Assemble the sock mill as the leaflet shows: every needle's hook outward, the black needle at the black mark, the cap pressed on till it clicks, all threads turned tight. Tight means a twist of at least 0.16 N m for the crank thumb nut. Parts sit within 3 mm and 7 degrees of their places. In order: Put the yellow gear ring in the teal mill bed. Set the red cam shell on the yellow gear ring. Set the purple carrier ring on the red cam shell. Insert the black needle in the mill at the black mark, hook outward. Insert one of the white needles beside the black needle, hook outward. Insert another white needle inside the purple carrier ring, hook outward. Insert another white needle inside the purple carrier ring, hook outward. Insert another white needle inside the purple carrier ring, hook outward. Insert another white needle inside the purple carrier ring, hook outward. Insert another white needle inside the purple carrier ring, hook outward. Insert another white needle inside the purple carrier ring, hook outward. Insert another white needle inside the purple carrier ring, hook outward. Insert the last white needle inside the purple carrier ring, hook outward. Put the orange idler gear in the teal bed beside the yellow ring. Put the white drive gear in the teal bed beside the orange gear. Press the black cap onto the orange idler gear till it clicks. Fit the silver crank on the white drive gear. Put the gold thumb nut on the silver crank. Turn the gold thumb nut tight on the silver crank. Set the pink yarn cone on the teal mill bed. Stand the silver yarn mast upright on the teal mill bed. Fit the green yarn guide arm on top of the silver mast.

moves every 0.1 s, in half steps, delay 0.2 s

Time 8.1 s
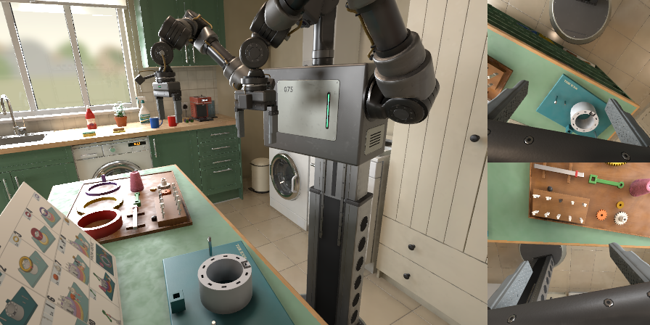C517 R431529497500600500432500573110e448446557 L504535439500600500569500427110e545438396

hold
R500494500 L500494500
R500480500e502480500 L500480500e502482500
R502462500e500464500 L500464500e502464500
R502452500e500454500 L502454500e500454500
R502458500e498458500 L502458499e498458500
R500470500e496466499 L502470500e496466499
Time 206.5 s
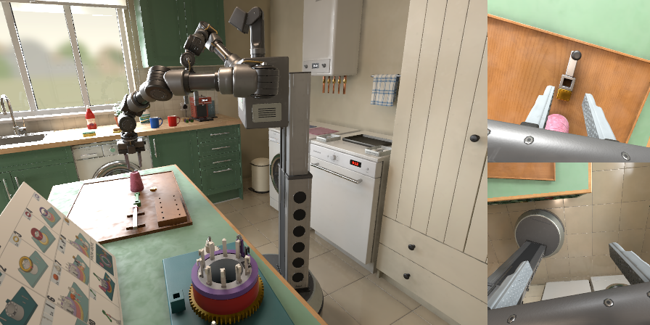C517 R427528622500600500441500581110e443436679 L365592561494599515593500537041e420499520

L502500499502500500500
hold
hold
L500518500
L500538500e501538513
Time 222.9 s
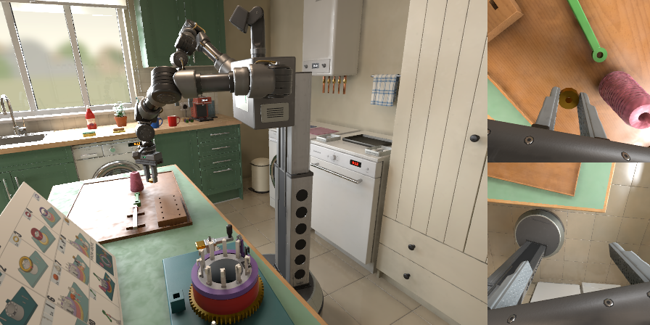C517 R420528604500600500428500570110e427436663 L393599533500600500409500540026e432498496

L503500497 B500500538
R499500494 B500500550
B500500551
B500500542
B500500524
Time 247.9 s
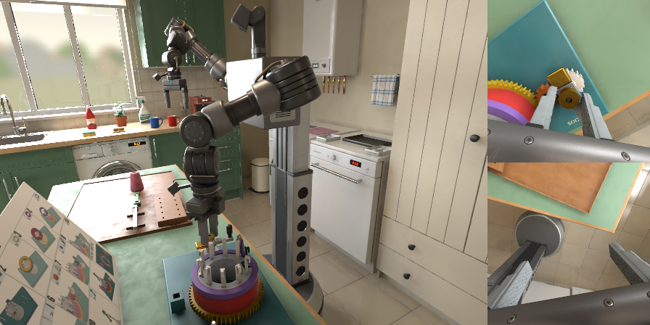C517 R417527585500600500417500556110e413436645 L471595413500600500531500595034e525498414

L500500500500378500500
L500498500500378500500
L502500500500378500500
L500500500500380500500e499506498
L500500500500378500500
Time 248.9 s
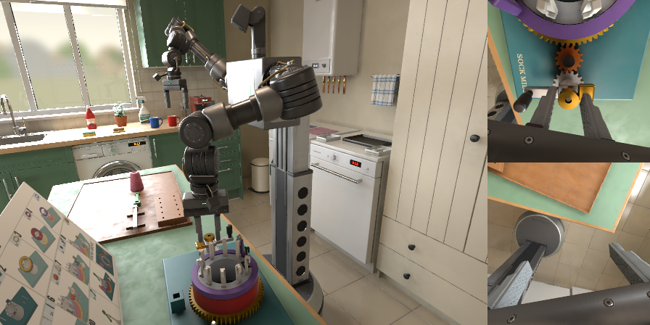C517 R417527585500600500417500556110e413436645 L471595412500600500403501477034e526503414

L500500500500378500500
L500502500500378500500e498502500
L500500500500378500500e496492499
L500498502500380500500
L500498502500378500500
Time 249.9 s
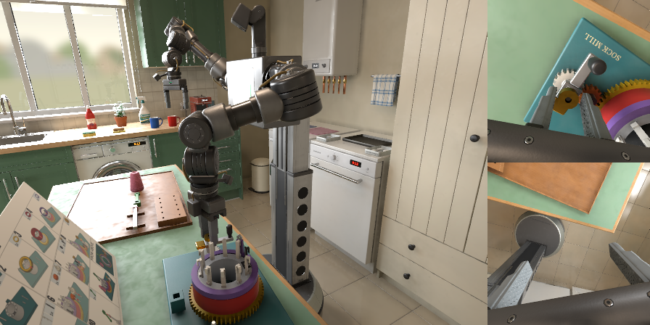C517 R417527585500600500417500556110e413435645 L471595412500600500569500428034e527504414

hold
hold
L500498502500500500487
hold
hold
L502500500
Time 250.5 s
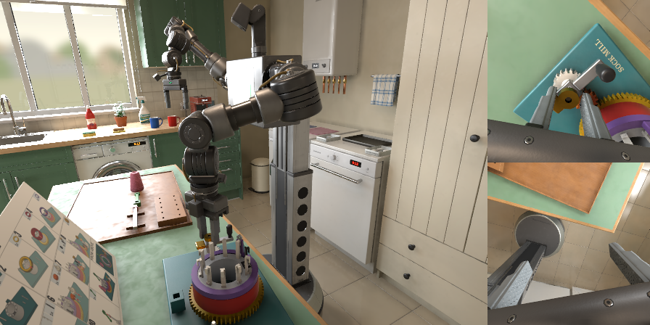C517 R417528585500600500417500556110e413435645 L471595413500600500579500438030e527504414

hold
L502500500500500500495
L502500500500526500500
L500500500500570500500
L500500500500606500500
L500500500500620500500
L500500500500622500500e494488499
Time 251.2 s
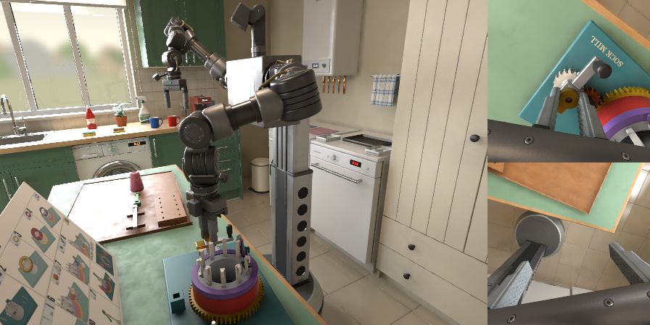C517 R417528585500600500417500556110e413435645 L471595413500600500565500424025e527504414

L500500500500622500500
L502500500500622500500
L502500500500622500500
L502500500500622500500e494486499
L500500500500622500500
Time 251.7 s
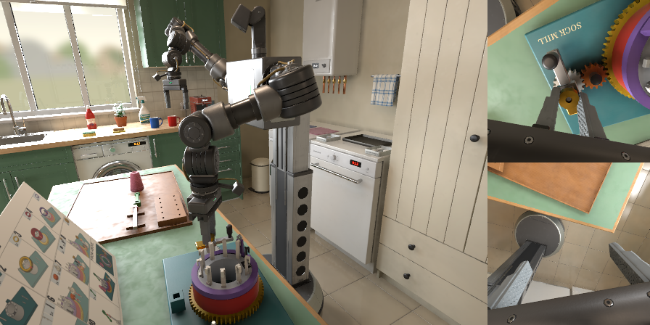C517 R417528585500600500417500556110e413436645 L471595413500600500466500406025e526502414

L500500500500622500500
L500500500500622500500
L500500500500622498500e491486502
L500500500500622498500
L500500500500622500500
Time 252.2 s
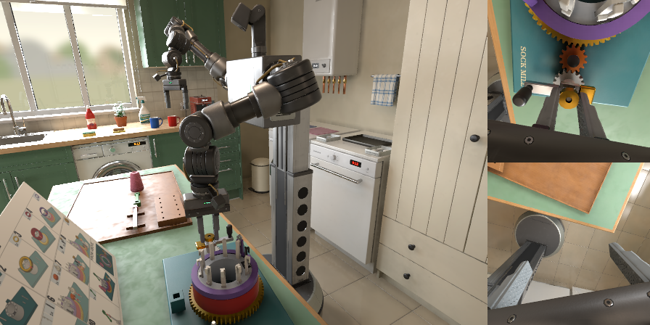C517 R417528585500600500417500556110e412435645 L471595413500600500401500483025e525500414

L500500500500622500500
L500500500500622498500e492484500
L500500500500622498500
L500500500500622500500
L500500500500622500500
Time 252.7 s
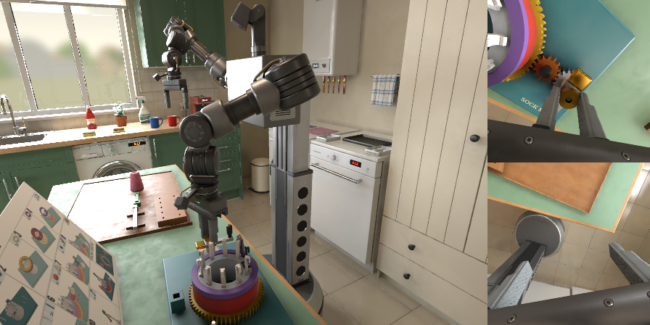C517 R417528585500600500417500556110e412435644 L471595413500600500437500578025e524496414

L500500500500622500500
L500500500500622500500
L500500500500624500500e500500500
L500500500500622498500e500508498
L500500500500622500500
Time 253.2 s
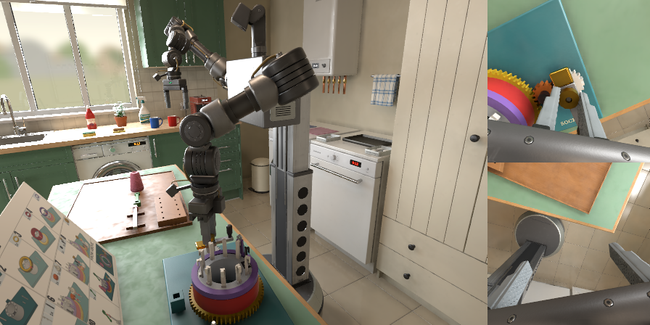C517 R417527585500600500417500556110e413435645 L471595413500600500536500593025e523494414

L500500500500620500500
L500500500500596500500
L500500500500552500500
hold
hold
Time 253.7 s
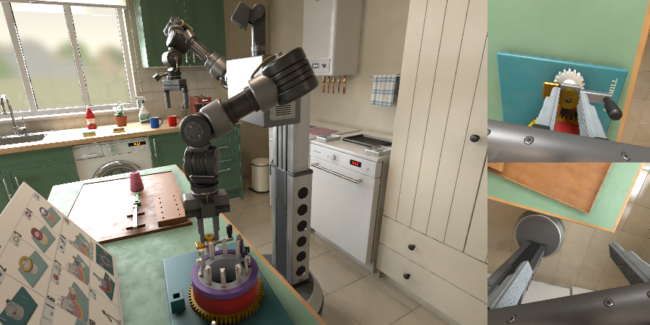C517 R417528585500600500417500556110e412435644 L471595413500600500598500520025e523494414

hold
L500500500500500500510
L500500500500500500509
hold
hold
hold
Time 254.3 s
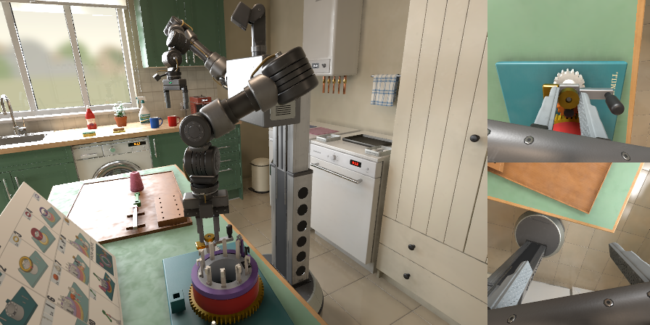C517 R417528585500600500417500556110e412435644 L471595413500600500599500512034e523494414

hold
L502500500500474498500
L502500500500430500500
L500500500500394500500
L500500500500380500500
Re502500500 L500500500500378500500e502508500
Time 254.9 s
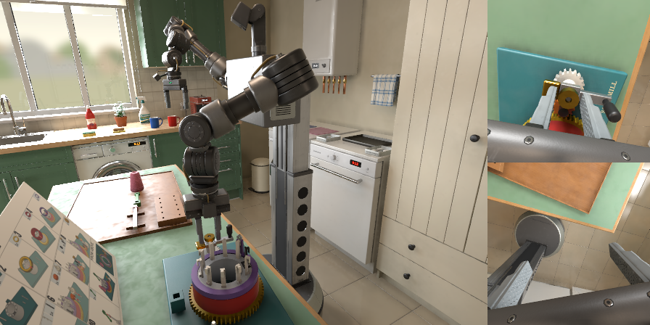C517 R417528585500600500417500556110e412435644 L471595413500600500591500541034e523495414

L500500500500378500500
L500498500498378500500
L500500500498378500500
L500500500500376500500
L500500500500376500500e502510499
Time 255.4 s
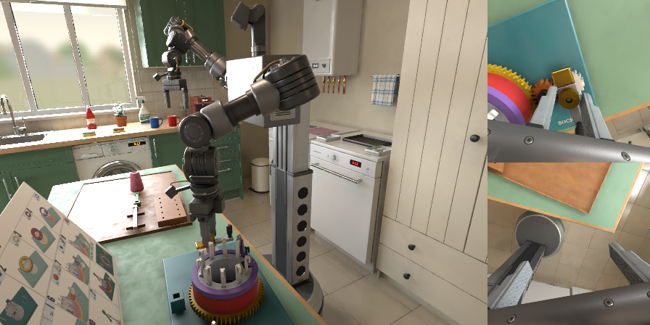C517 R417527585500600500417500556110e412435644 L471595413501600500510500600034e524498414

L500500500500378500500
L500500502498378500500
L500498500500380500500
L500500500500378500500e502504500
L500500500500376500500
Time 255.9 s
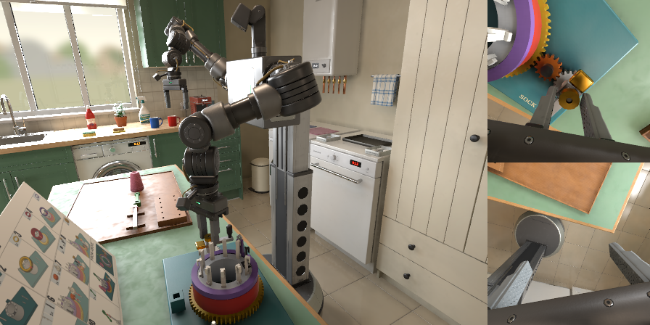C517 R417527585500600500417500556110e413435645 L471595413500600500418500557034e526501414

L500500500498376500500
L500500500500378500500
L500500500500378500500
L502500500500376500500
L501500502500378500500e498506500
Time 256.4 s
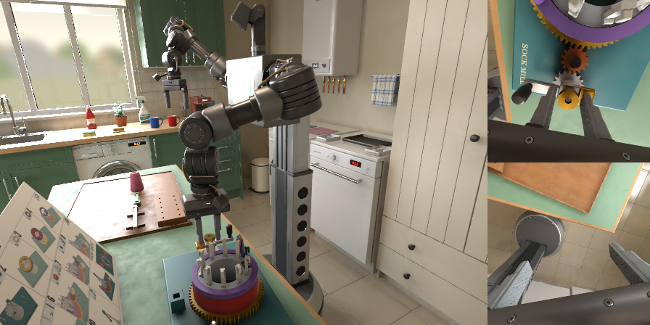C517 R417528585500600500417500556110e412435644 L471595412500600500410500457034e526503414

L500500502500378500500
L500500500500378500500
L500500500500378500500e496496499
L500498500500378500500
L500498500500378500500
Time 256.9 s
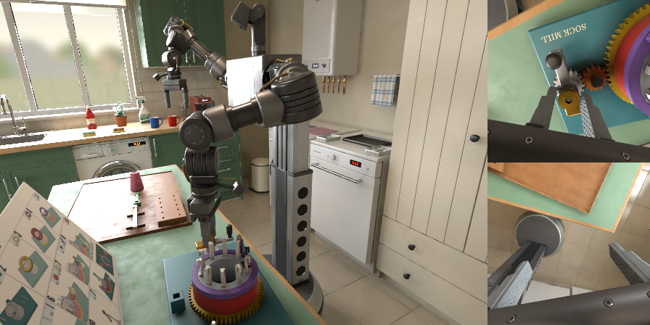C517 R417528585500600500417500556110e412435644 L471595413500600500494500400034e527505414

L502500500500378500500
L502500500500404500500e498504500
L500500500500446500500
hold
hold
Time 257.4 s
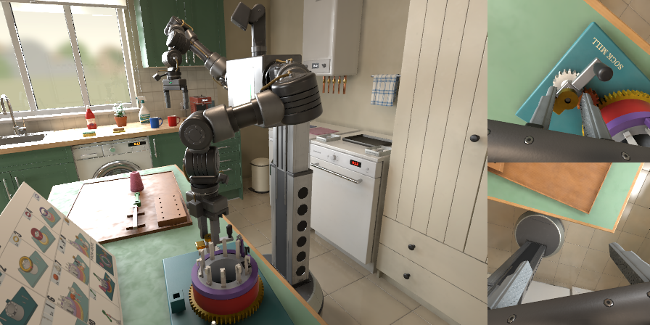C517 R417527585500600500417500556110e412435644 L471595413500600500577500437034e527506414

hold
L500500500500502500487
hold
hold
hold
hold
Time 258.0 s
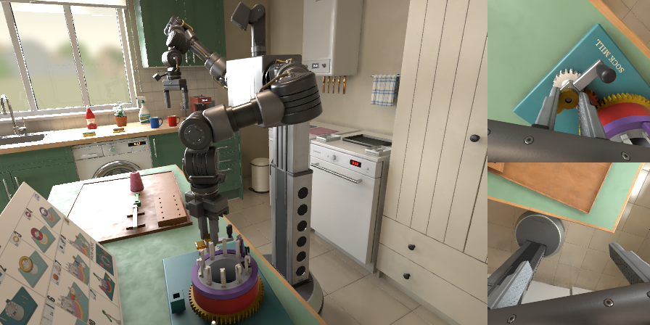C517 R417528585500600500417500556110e412435644 L471595413500600500579500438025e527506414

L500500500500500500495
L500500500500526500500
L500500500500570500500
L500500500500608500500
L500500500500622500500
L500500500500626500500e496486499
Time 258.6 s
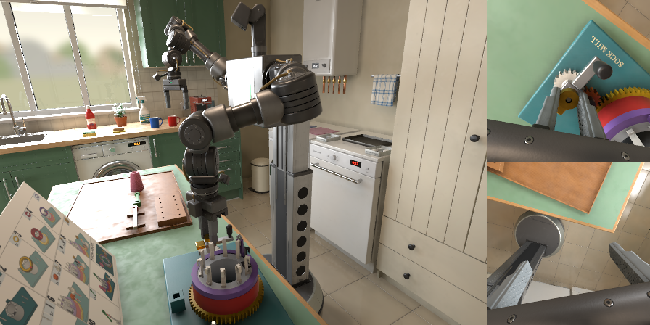C517 R417528585500600500417500556110e412435644 L471595413500600500565500424025e527505414

L502500500500626500500
L502500500500624500500
L502500500500624500500
L500500500500624500500e492486498
L500500500500624500500
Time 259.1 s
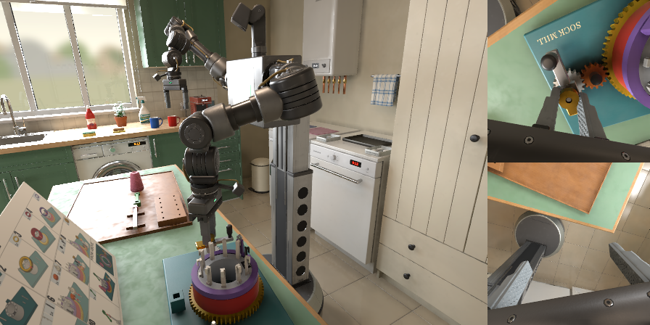C517 R417528585500600500417500556110e413435645 L471595413500600500464500407025e526503414

L500500500500624500500
L500500500500624498500
L500500500500624498500
L500500500500626500500e494484501
L500500500500626500500
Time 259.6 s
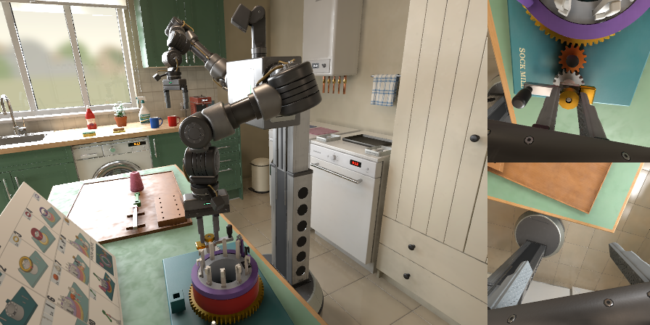C517 R417527585500600500417500556110e413436645 L471595413500600500401500486025e526501414

L500500500500624500500
L500500500500622500500
L500500500500624500500
L500500500500610500500e493486503
L500500500500584498500
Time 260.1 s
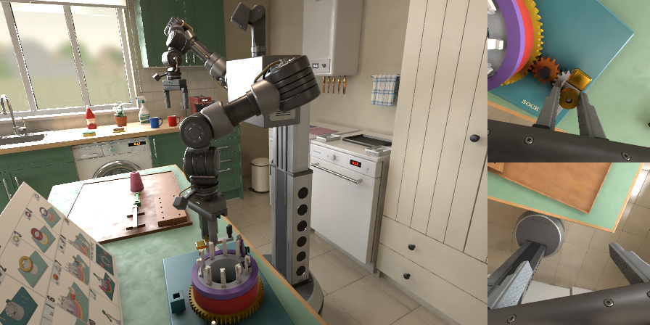C517 R417528585500600500417500556110e413435644 L471595413500600500441500581025e525498414

L500500500500562498500
L500500500500554500500
L500500500500552500500
L500500500500552500500
L500500500500500500500
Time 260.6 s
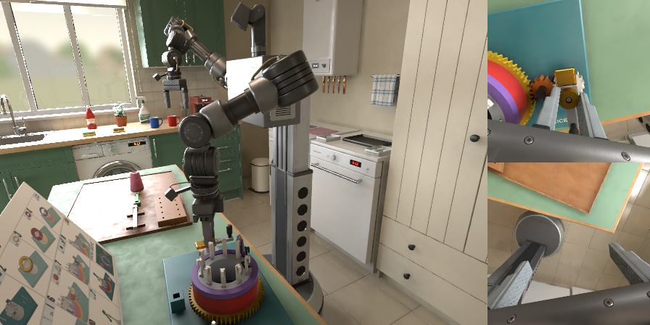C517 R417528585500600500417500556110e412435644 L471595413500600500508500600025e523496414

hold
hold
hold
hold
L500500500500500500500
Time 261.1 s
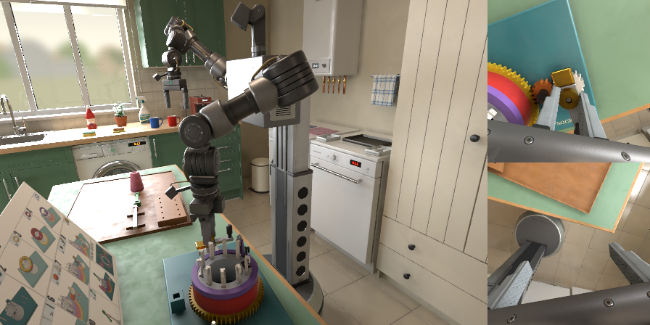C517 R417528585500600500417500556110e413435644 L471595413500600500518500598025e523496414

L500500500500514500500
L500498500500526500500
L500498500500524500500
hold
hold
hold
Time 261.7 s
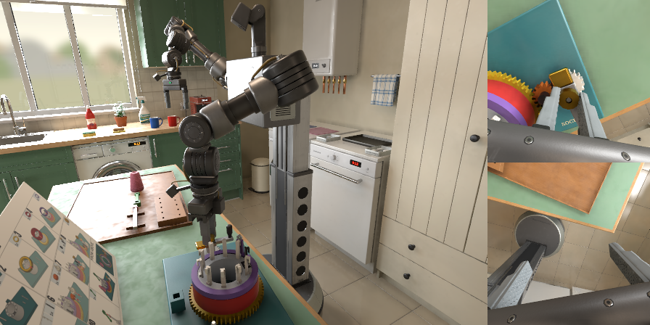C517 R417528585500600500417500556110e413435644 L471595413500600500529500596025e523495414

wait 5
L502496500500502500511
hold
hold
L500498500
L500484500
L498456501
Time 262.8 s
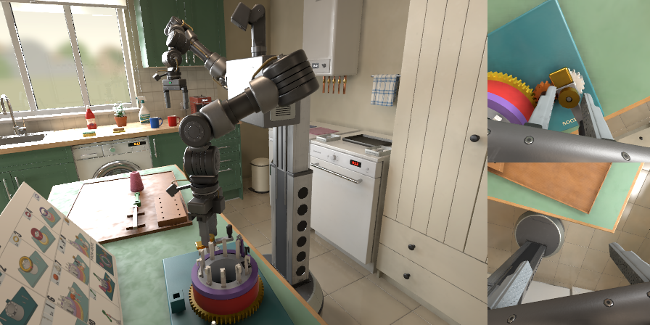C517 R417527585500600500417500556110e413435644 L471595413500600500530500595036e524495414

L483434521502504500500
L461432552503508503500
L438448582503510503530e450468511
L423472601505512503500e428478516
L415492607505514503500e417490520
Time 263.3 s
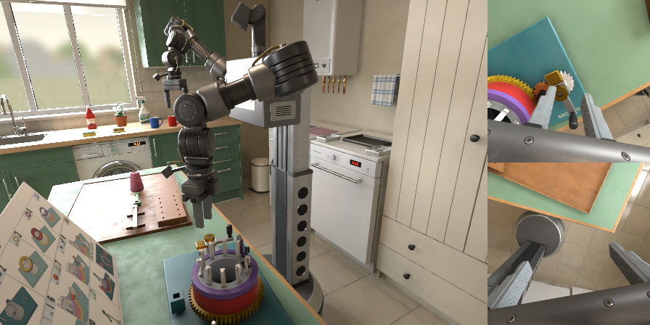C517 R417527585500600500417500556110e412435644 L466583419499600501533499594036e523490414

L417504606505514505500e414502525
L417506606507514506500e413504529
L417504606506512508500e414506533
L417504608506512508500e413506539
L415502609504514507500
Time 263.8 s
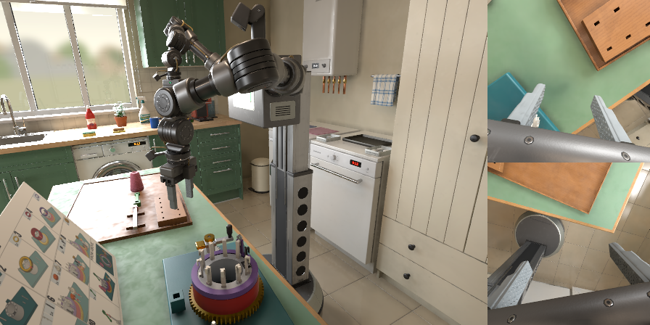C517 R417528585500600500417500556110e413435644 L446582445496600506544497590066e503488420

L417504608505514505500
L415502609504514507500
L417504606506512508500
L418504604506512508500
L417504606504514507500
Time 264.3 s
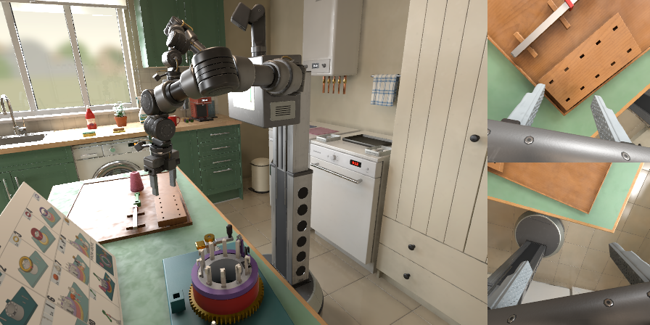C517 R417528585500600500417500556110e412435644 L425583472491599511554496584066e480490433

L417504608504514509500
L417502608504514509500e431508584
Re500500500 L417502608504512509500e433506591
L417502606504512507500
L417502606504512509500
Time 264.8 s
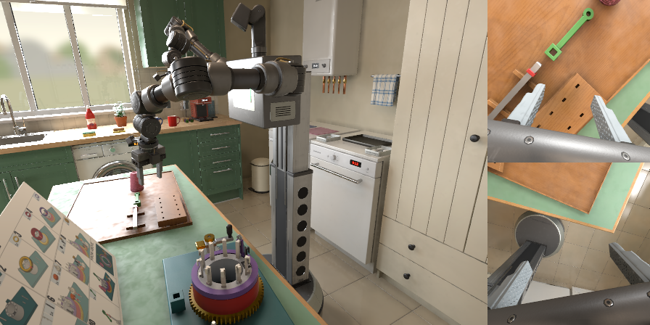C517 R417528585500600500417500556110e413435645 L404584499487598516564496577066e461494451

L420506604504514509500
L417504606502514509500
L424504597502512509500
L435504583503508507500
L450502562503506507500
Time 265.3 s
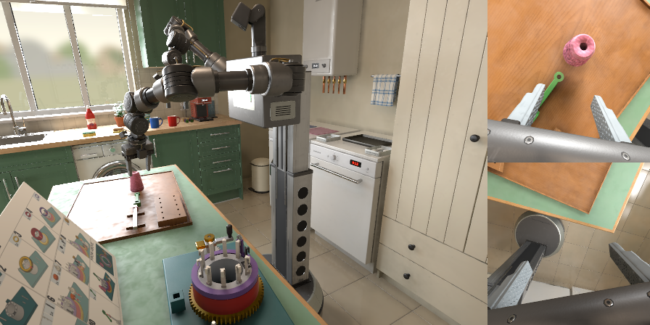C517 R417528585500600500417500556110e412435644 L384585526483596521572498569066e447497478

L465500543501506504500
L478500524501504504500
L489500512
hold
hold
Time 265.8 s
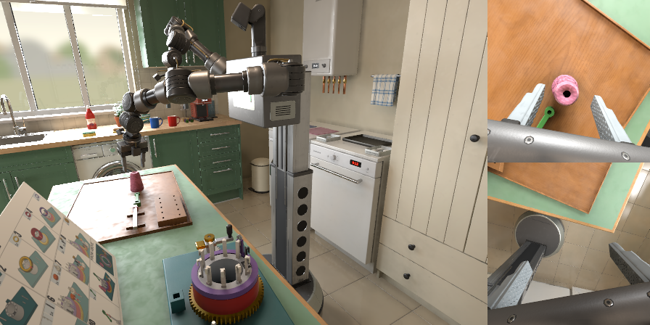C517 R417528585500600500417500556110e412435644 L374585538480595523576500565066e443500499

hold
hold
hold
L500502498
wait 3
Re507508504 L502522500
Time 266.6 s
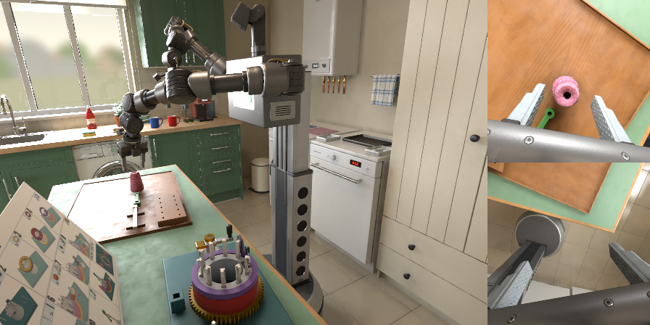C517 R417528585500600500417500556110e412435644 L373585538480595524576500565066e443500499

L502546499
L502558499
L498548500500500500460
L500534500500500500460
L500514500500500500460
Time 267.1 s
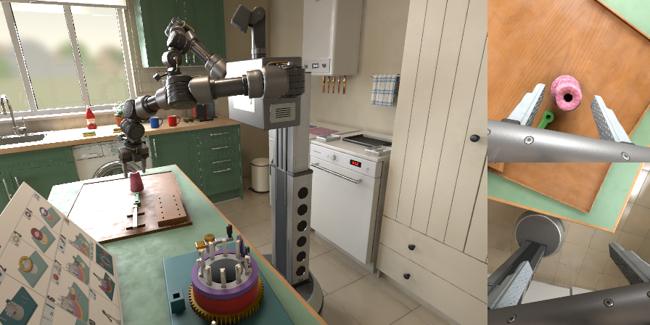C517 R417527585500600500417500556110e414436645 L374592538480595523576500565066e443506500

L500500500500500500460
L500498500500500500460
L500498498500500502490
L500498500500500502490
L500498500500500500490
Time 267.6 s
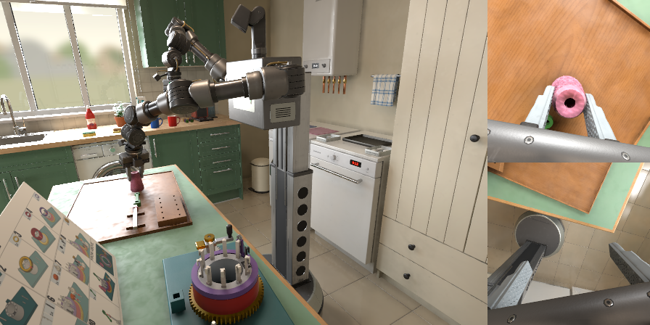C517 R417528585500600500417500556110e413436645 L374597538480595524576499565041e443509502

hold
hold
hold
hold
hold
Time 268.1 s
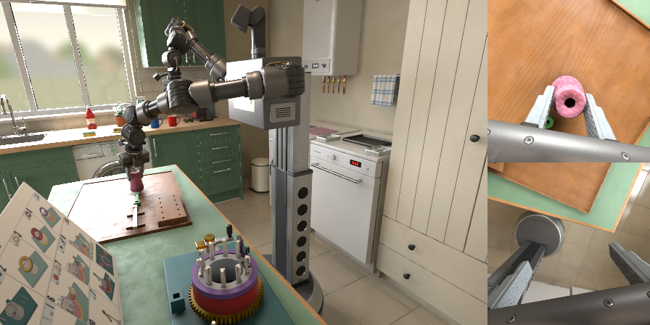C517 R417528585500600500417500556110e413436645 L374597538480595524576500565041e443509502

L503472497500498500500
L510446486500496500500
L528436451499488498500
L548450417499480494500
L560464393499474494500
L564476384499472494500
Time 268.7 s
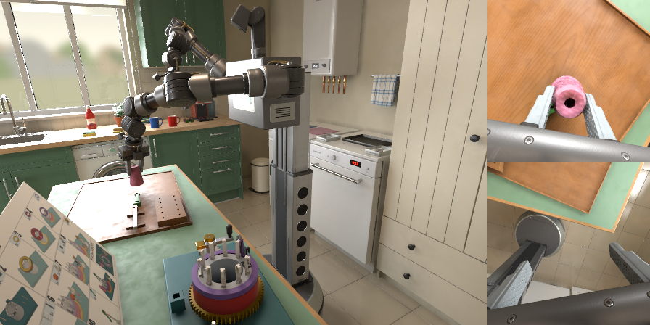C517 R416528586500600499417500556110e413436645 L377587533479595521572500569041e444502494

L564480384497472493500
L566482384498470491500
L566482384497470493500
L567484382497470493500
L567484382499470496500
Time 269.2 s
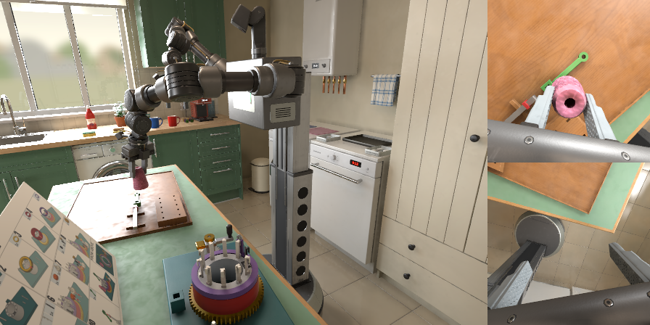C517 R417528585500600500417500556110e413436645 L392581504479597515553498585041e454496464

L566484384499470496500
L566484384497470495500
L566484384497470495500e574480431
L564482386497470497500
L564482386499470498500
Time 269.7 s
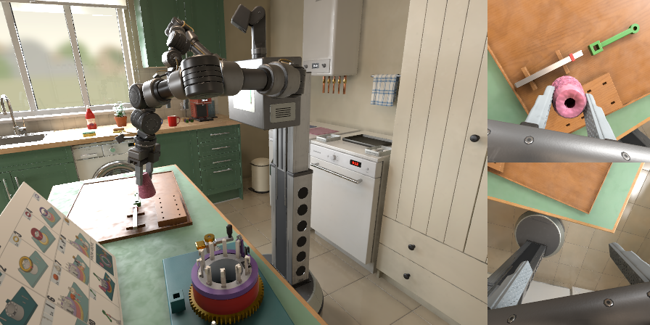C517 R417528585500600500417500556110e413436645 L409577475480598508529498596041e471493441

L566482384499470498500
L566484384499470498500
L564484386496470499500
L564482388496470499500
L566480386498470500500e584486466
